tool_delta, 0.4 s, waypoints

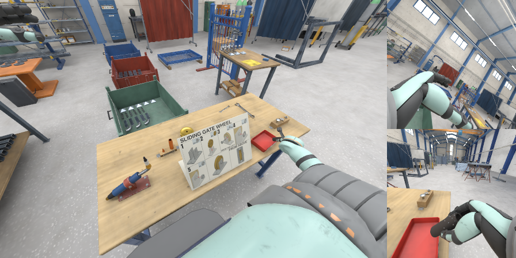R 508 587 478, -9 77 64, 99 0 14, 16, tips 13 24 104, 20 55 106, 6 51 105. L -276 33 279, 76 5 65, 62 23 -75, 81, tips 13 10 103, 18 -89 104, 3 -89 105. Base. Head -29 46. Camera 712, 0 72 70, 100 0 0

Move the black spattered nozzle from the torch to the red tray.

R503496512500500500485t502516495i498485495m500499500 L500500500 B500500500 E500499
